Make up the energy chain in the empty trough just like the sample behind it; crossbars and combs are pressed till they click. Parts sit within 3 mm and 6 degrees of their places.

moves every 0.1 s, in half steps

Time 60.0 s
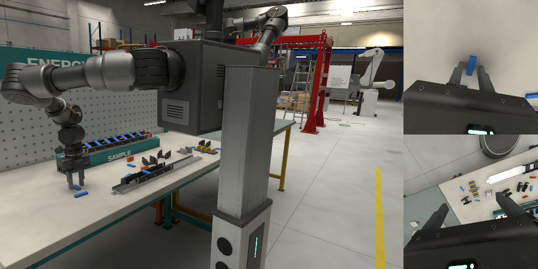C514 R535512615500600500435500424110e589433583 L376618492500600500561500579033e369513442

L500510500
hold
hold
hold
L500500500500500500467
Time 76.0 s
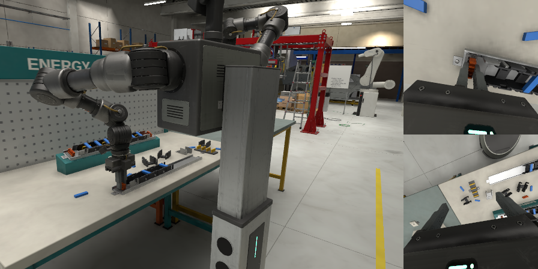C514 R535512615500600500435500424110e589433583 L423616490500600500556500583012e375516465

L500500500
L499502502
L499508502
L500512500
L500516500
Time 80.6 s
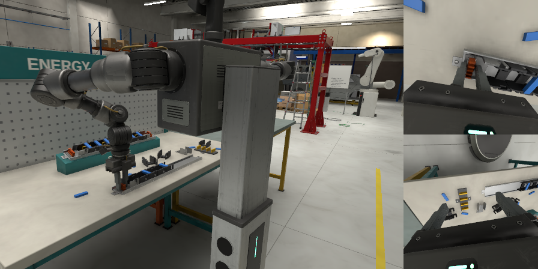C514 R540567618476595482465474410110e610492599 L423616490500600500556500583022e376517465

R426570486507454500500
R429560489509452496500
R433548493512452496500e424532554 Le498500499
R439536499513454494500e424514549
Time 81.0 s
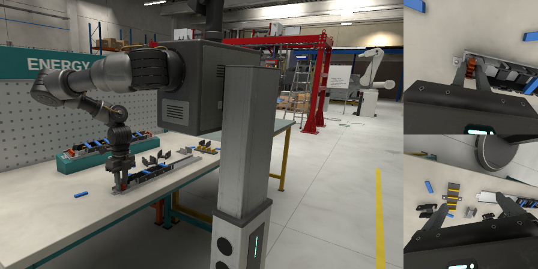C514 R527578616483597482494480402110e597502610 L423617490500600500556500583022e376517465

R445524505517454492500e420502544
R452516508518456490500e422496541
R462510512518462490500e433488531 Le500500500
R469504519518466490500e440480524
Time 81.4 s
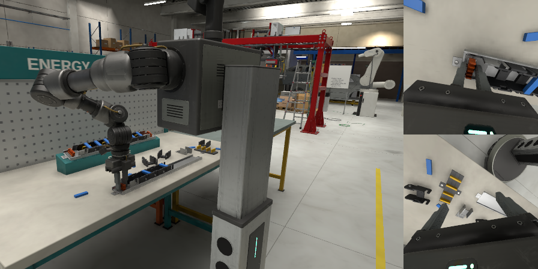C514 R518581618493599490521491403110e582502617 L423617490500600500556500583022e376517465

R477500518517470492500e448480519 Le500502500
R482496517514476492500e458482514
R486496515511482493500e468482513
R491494511509486494500e471486508
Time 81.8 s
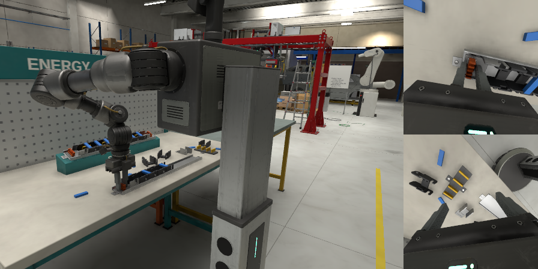C514 R515580620498600497534498406110e574498620 L423617490500600500556500583022e376517465

R496496507e483492504
R498498503503496499500e493494500
Re498496499
hold
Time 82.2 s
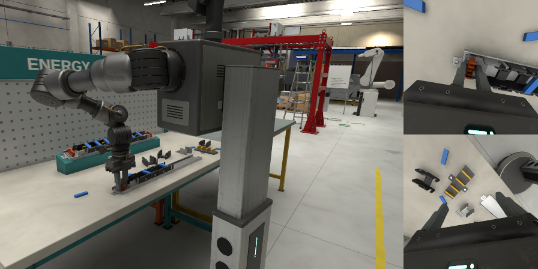C514 R514580622500600500538500408110e572496621 L423616490500600500556500583022e376517465

hold
hold
R499512521500492500466 L498480499
R498526544500484500500 L497458498e493460503
R497542572500470500500 L486434491e485436490
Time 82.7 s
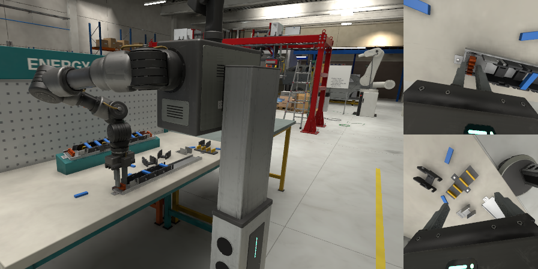C514 R513583626500600500544500410097e571497621 L422612490500600500556500583022e375514465

R497552588500460500500 L475424480e480428471
R495558601500452500500 L455424462e468426435
R493560604503448499500e448514515 L442432449e468434409
R491560605503446499500 L432438439e470438386
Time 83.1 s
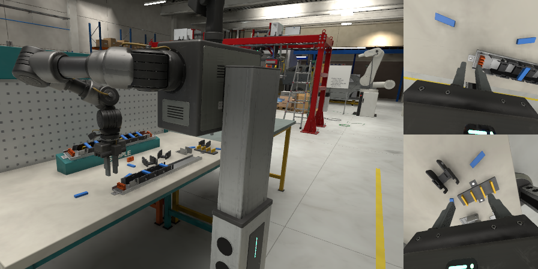C514 R512594645500600499570499428076e564501623 L414598482500600500556500583022e370501455

R493558602503446499500 L436442436e478444385
R496554589502454501500 L446452443e486454394
R496548578502464501500 L458458450e494464409
R496540559502474501500 L470466462e499472431
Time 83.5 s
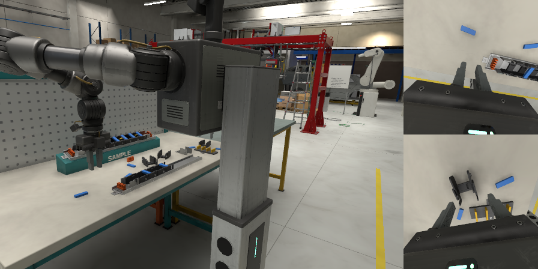C514 R511603660500600499586499449076e551505624 L405589472500600500556500583022e368491434

R497534538502484501500 L478478472
R499520521502492501500 L486488484
hold
hold
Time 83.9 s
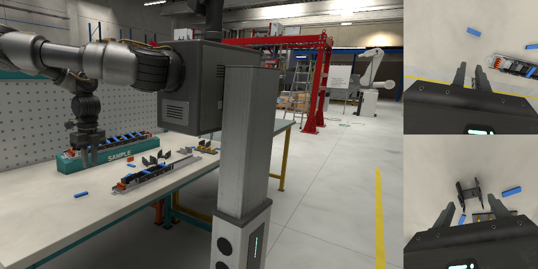C514 R511607665500600500589500455076e545508624 L402586469500600500556500583022e368489427

hold
R498516499
R497530498
R497538498
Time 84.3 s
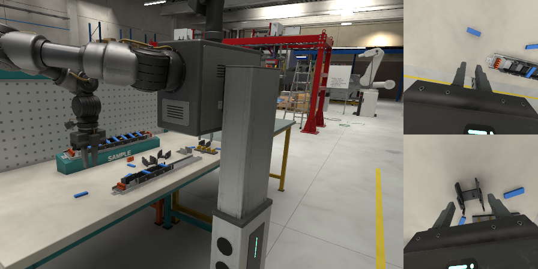C514 R510611665500600500589500455076e544510624 L402586469500600500556500583022e368489427

R498532499
R500522500
R501514498
R500506500
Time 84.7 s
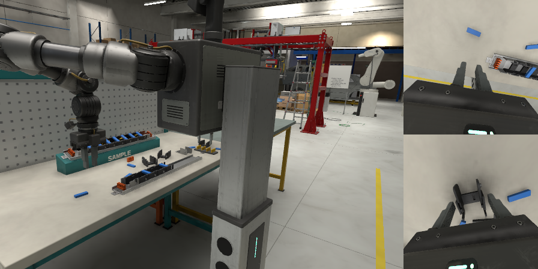C514 R510615665500600500589500455076e542513623 L402586469500600500556500583022e368489427

hold
hold
R500500500500498500472
hold
R500500500
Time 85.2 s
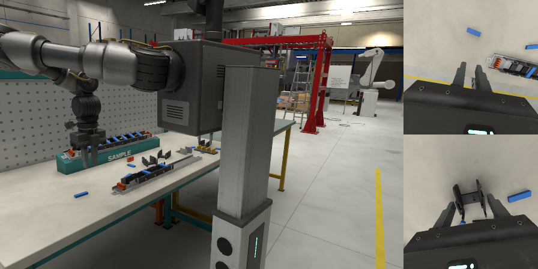C514 R510615665500600500590500456066e542513623 L402586469500600500556500583022e368489428

hold
hold
hold
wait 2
R500476500
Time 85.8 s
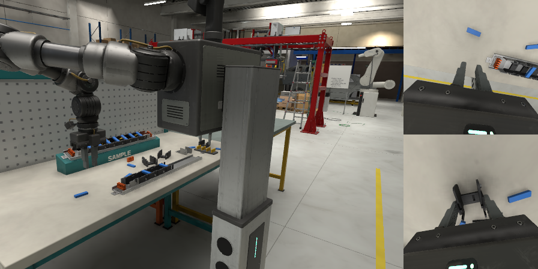C514 R510615665500600500590500456057e542513623 L402586469500600500556500583022e368489428

R498450496500498500500
R491424477500482500500
R483422452500462500500
R469442421500442500500
